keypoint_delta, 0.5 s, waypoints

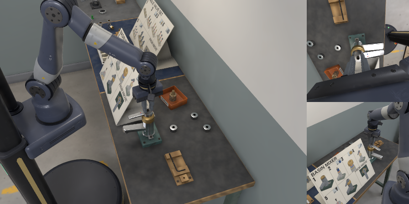R -26 813 813, 0 100 0, -89 0 -45, 19. Base. Camera 1870, 0 69 72, 100 1 0

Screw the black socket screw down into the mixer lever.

R499500500474500501528500499 B500500500
